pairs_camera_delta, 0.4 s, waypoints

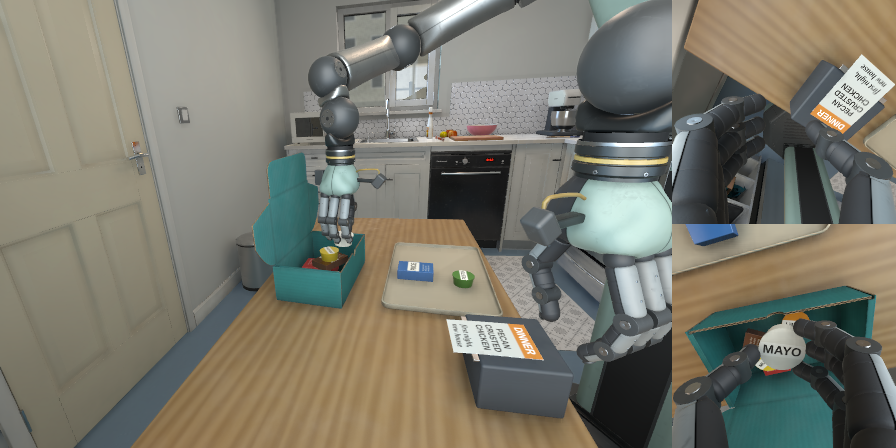R 14 16 691, 3 95 31, -41 30 -86, 41, tips 0 -31 145, 23 18 147, 0 28 146, -23 15 147. L 239 98 314, 4 95 32, -33 -29 90, 38, tips 0 30 145, 23 -25 147, 0 -25 147, -23 -25 147. Base. Camera 359, -4 -95 -32

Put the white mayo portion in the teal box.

R: position x=-17 y=+56 z=+6 rotation rx=+0.7 ry=+7.7 rz=+2.3 grip=-15 thumb thumb_x=+0 thumb_y=+8 thumb_z=-1 index index_x=+0 index_y=-4 index_z=-1 middle middle_x=+0 middle_y=-5 middle_z=-1 ring ring_x=+0 ring_y=-3 ring_z=-1 | L: position x=+0 y=+0 z=+0 grip=-2 thumb thumb_x=+0 thumb_y=-3 thumb_z=+0 index index_x=+0 index_y=-1 index_z=+0 middle middle_x=+0 middle_y=-1 middle_z=+0 ring ring_x=+0 ring_y=-1 ring_z=+0 | base forward=+0 left=+0 turn_left=+0.0
